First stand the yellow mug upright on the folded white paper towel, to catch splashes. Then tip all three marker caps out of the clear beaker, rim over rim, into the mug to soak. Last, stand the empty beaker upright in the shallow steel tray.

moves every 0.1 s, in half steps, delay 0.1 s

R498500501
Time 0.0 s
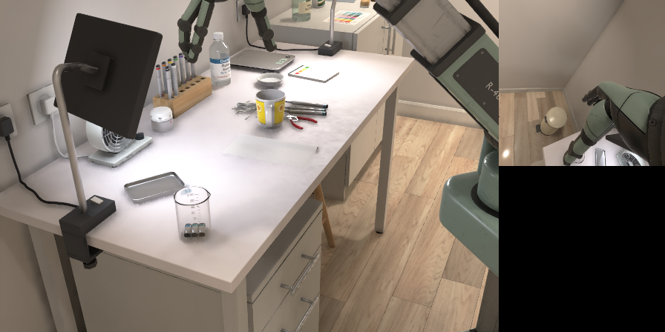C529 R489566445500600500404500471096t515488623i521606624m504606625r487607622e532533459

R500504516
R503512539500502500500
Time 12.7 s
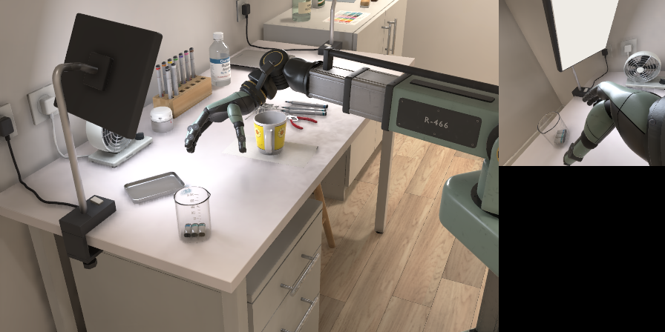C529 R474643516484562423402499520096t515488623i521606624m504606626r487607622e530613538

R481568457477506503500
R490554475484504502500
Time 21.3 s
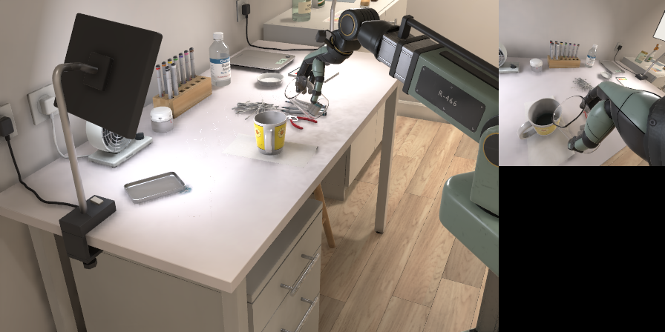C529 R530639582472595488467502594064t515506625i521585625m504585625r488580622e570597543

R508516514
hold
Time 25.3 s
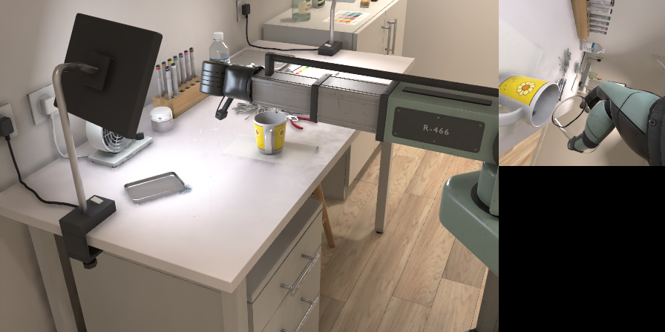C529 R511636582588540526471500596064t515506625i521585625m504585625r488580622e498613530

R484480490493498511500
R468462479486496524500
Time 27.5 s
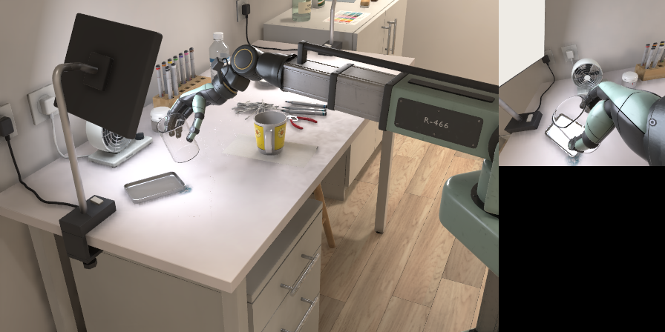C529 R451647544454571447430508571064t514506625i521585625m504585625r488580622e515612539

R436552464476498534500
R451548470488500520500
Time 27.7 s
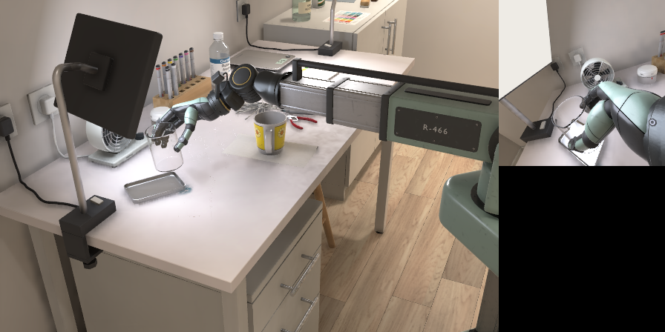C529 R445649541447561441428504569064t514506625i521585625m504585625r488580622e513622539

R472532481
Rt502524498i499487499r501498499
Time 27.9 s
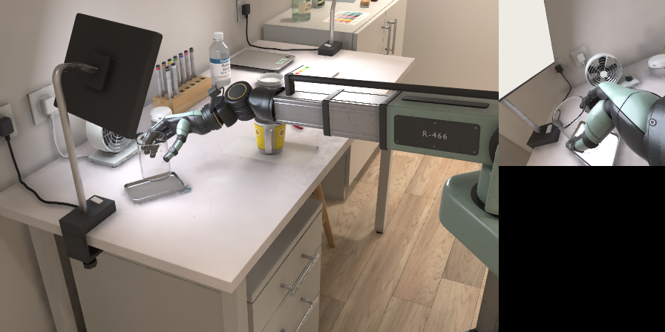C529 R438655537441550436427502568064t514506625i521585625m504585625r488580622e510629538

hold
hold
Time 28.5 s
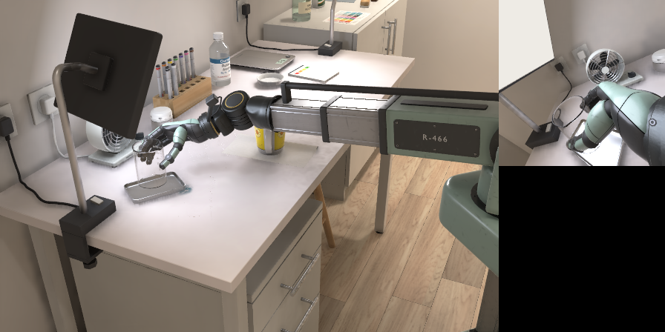C529 R437658536441549436427501568064t515506625i520585625m504585625r488580621e509633537

R499518498
R499514498
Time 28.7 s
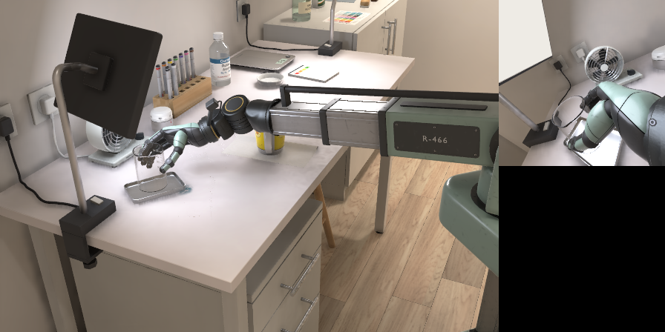C529 R437661536441549436427501568064t515506625i520585625m504585625r488580621e509635537

hold
R500504500
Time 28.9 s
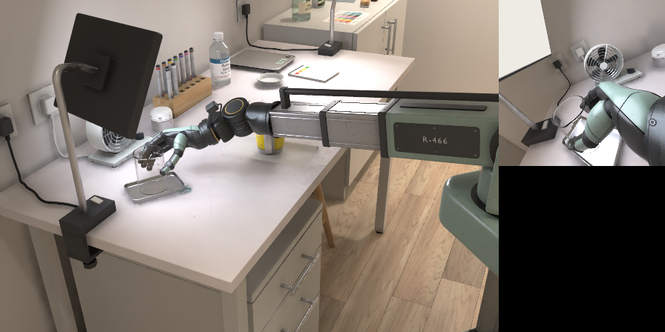C529 R436662536441549436427501568064t515506625i520585625m504585625r488580621e509636537

R500502500499500498500
hold
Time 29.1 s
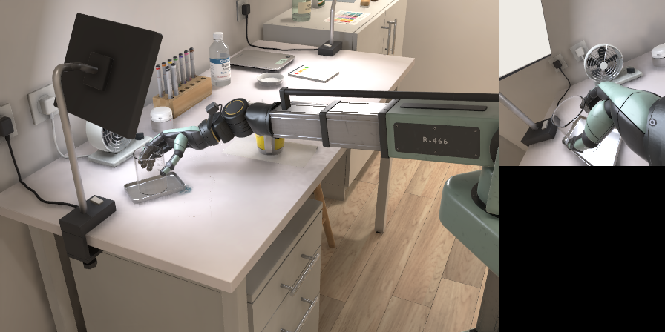C529 R437662536441549436427500568064t515506625i520585625m504585625r488580621e509637537

hold
Rt500518499i500490500m500494500r500498500
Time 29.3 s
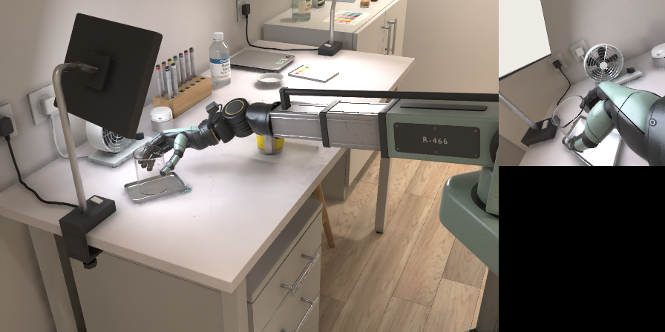C529 R437662536441549436427501568064t515506625i520585625m504585625r488580621e509637537

Rt500506500i500497500m500498500r500499500
Rt500499500i500501500m500501500r500501500
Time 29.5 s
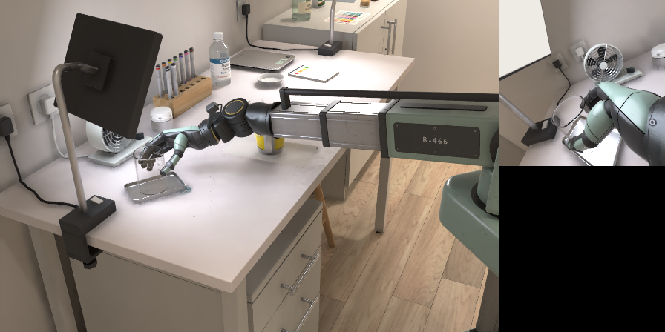C529 R437662536441549436427501568064t515506625i520585625m504585625r488580621e509636537

hold
Ri500501500m500501500r500501500
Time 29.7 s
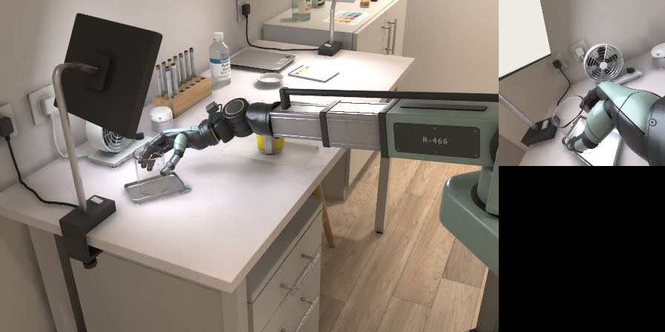C529 R437662536441549436427501568066t515505625i521586626m504586626r488580621e509637537

Rt500499500i500501500m500501500r500502500
Rt500498500i500503500m500503500r500504500
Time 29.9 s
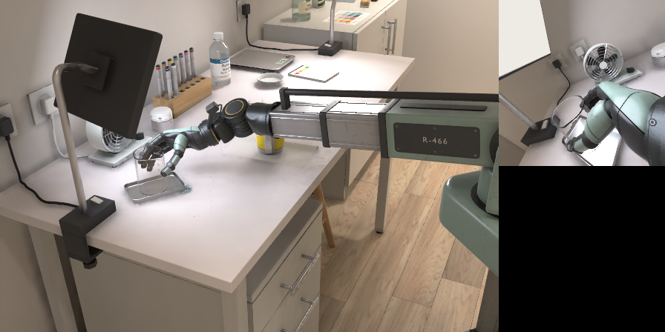C529 R437662536441549436427501568068t516504625i521587625m504587626r488581621e509637537

Rt500493500i500507500m500508500r500509500
Rt499491500i500510500m500511500r500514500
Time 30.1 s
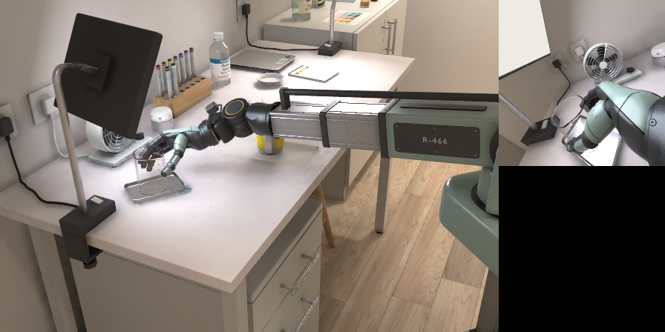C529 R437663536441549436427501568070t516503625i521588625m504588626r488583621e509637537

Rt499489499i500512500m500512500r499516500
Rt500494500r499512500
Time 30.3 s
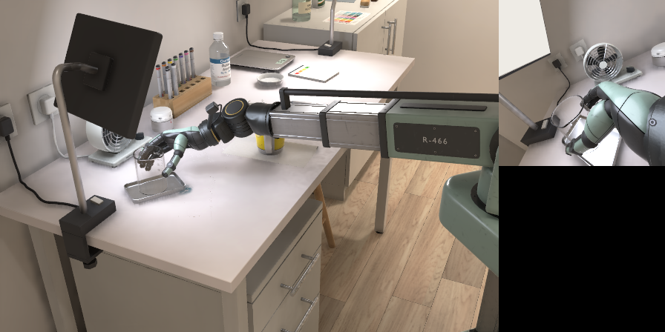C529 R437663536441549436427501568082t515497625i521594626m504594626r488590621e509637537

Rt500498500
R501498502
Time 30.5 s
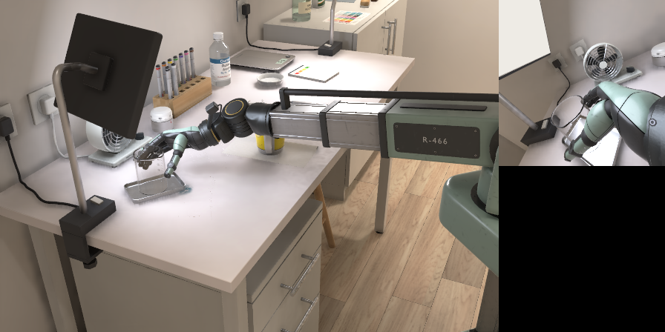C529 R437663536441549436427501568095t515491624i521602625m504601626r488600621e509637537

R512492511r500501500
R523480525
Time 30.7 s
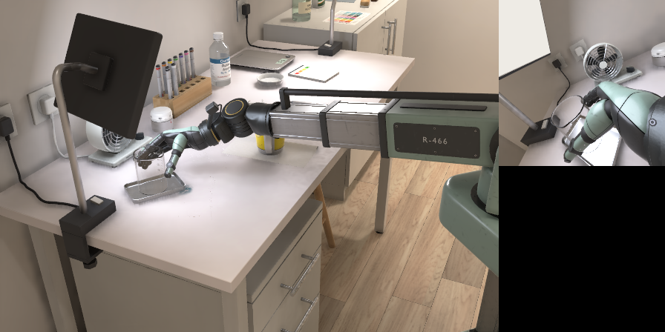C529 R437663536441549436427501568095t515492624i521602625m504602626r487602621e509637537

R538462541
R547446549
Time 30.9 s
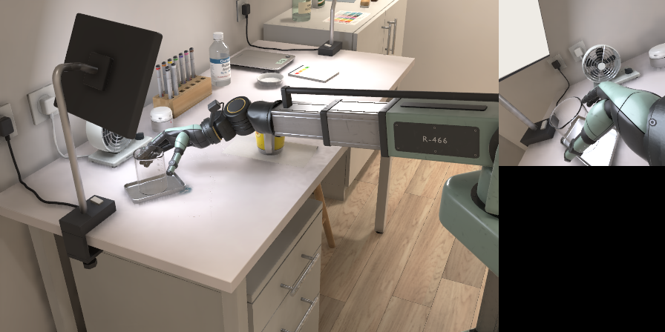C529 R438661538441549436427501568095t515492624i521602625m504602626r487602621e510636539

R552432556
R550424553
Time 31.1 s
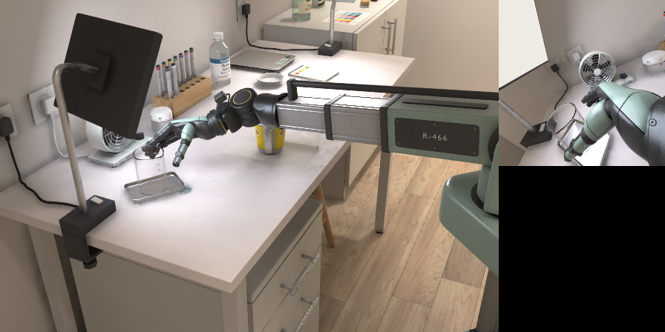C529 R441658541441549436427501568095t515492624i521602625m504602626r487602621e514632542

R542420546
R536424538
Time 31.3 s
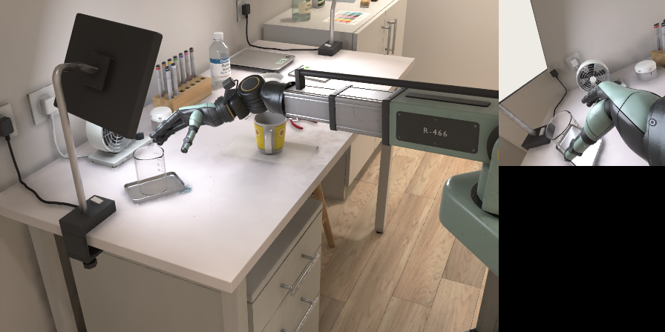C529 R447650547441549436427501568095t515492624i521602625m504602626r487602621e518626546

R528434529
R520448522
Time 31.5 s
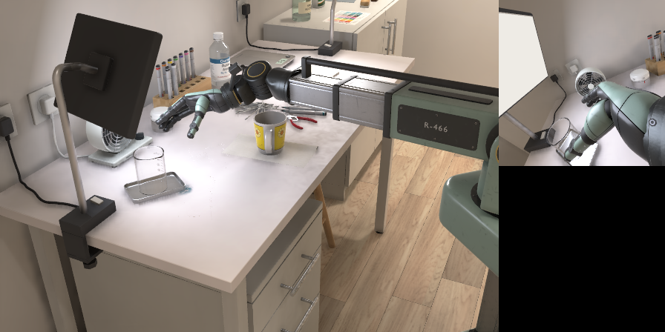C529 R451643551441549436427501568095t515492624i521602625m504602626r487602621e521620550

R513468513
R505486506
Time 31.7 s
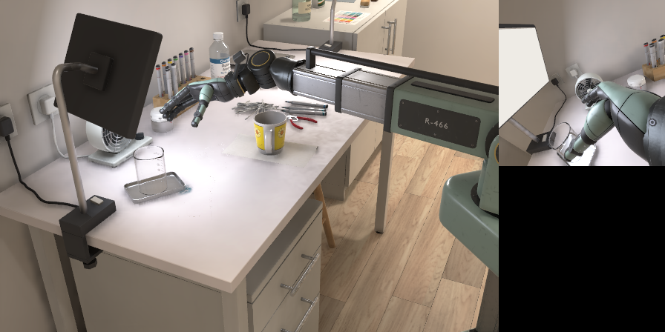C529 R453638553441549436427501568095t515492624i521602625m504602626r487602621e523616551

R500496500
hold
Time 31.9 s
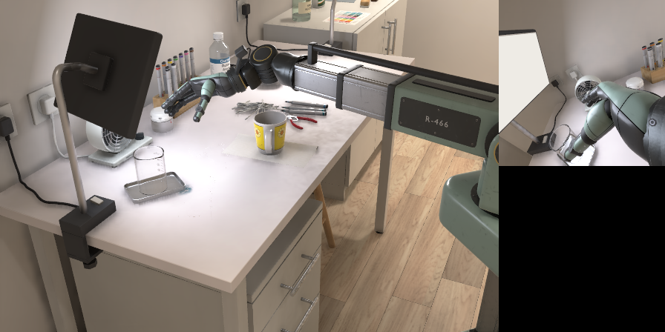C529 R454637554441549436427502568095t515492624i521602625m504602626r487602621e523615552

hold
hold
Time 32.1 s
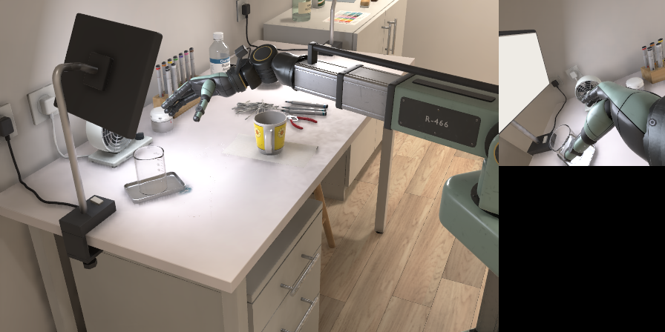C529 R454636554441549436427502568095t515492624i521602625m504602626r487602621e523615552

hold
R498500497
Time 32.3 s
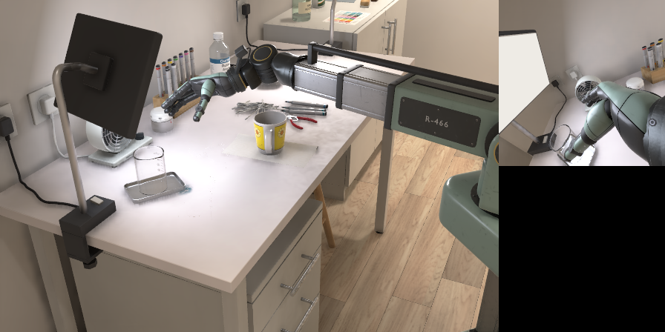C529 R454636554441549436427501568095t515492624i521602625m504602626r487602621e523615552

hold
hold
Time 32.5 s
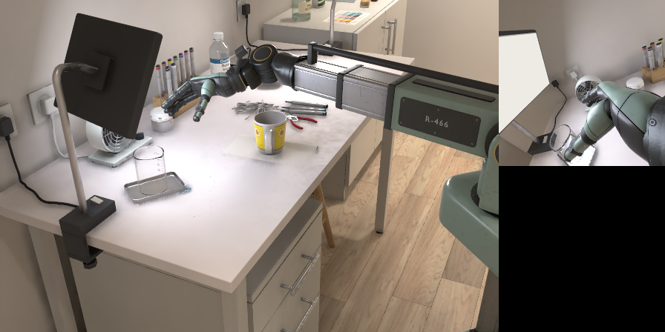C529 R454636554441549436427501568095t515492624i521602625m504602626r487602621e523615552

hold
hold
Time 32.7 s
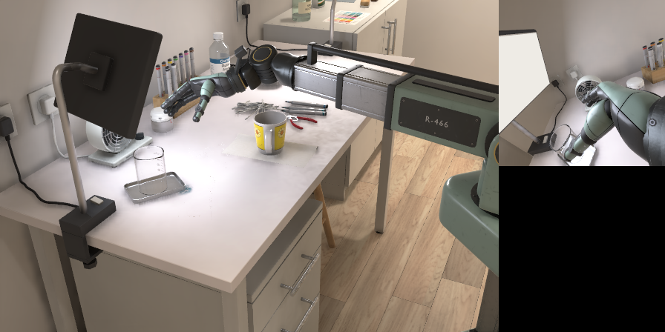C529 R453637554441549436427501568095t515492624i521602625m504602626r487602621e523615552

hold
hold
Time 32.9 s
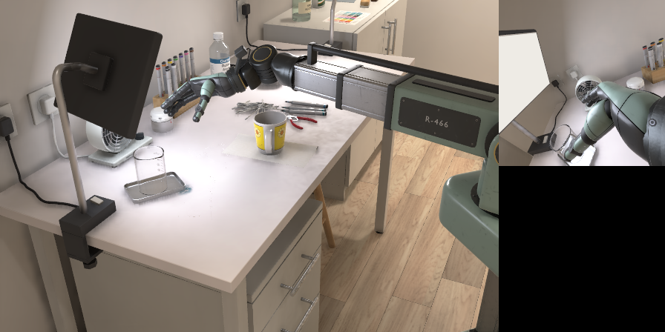C529 R453637554441549436427501568095t515492624i521602625m504602626r487602621e523615552

hold
hold
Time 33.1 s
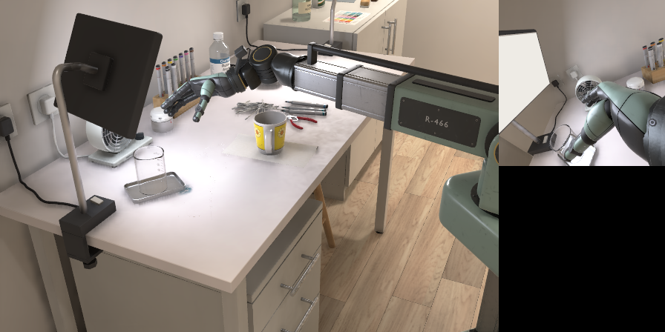C529 R453637554441549436427501568095t515492624i521602625m504602626r487602621e523615552

hold
hold
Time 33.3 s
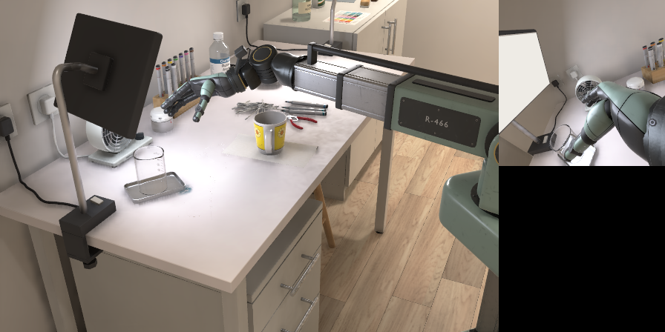C529 R453637554441549436427501568095t515492624i521602625m504602626r487602621e523615552

hold
hold
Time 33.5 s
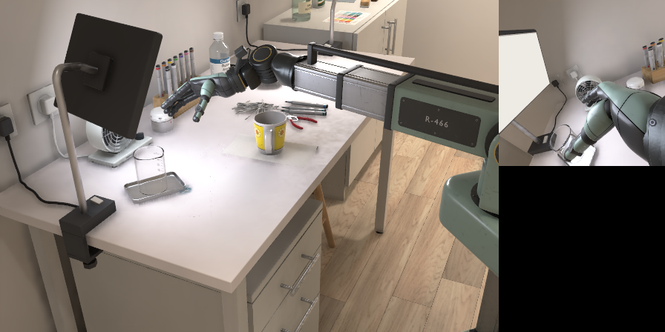C529 R453637554441549436427501568095t515492624i521602625m504602626r487602621e523615552

hold
hold
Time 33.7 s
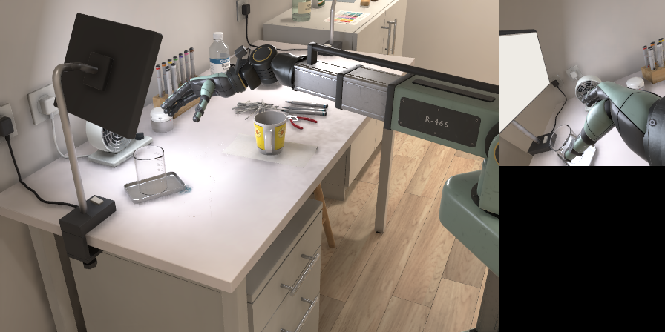C529 R453637554441549436427501568095t515492624i521602625m504602626r487602621e523615552

hold
hold
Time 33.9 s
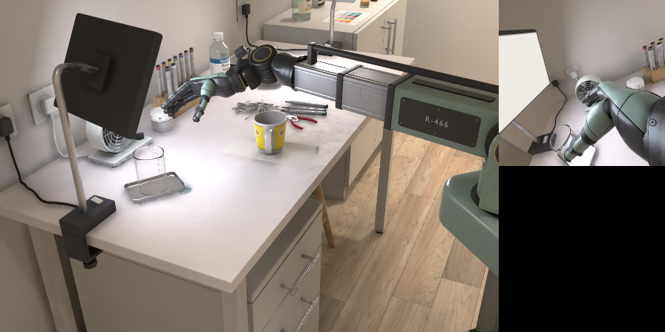C529 R453637554441549436427501568095t515492624i521602625m504602626r487602621e523615552

done
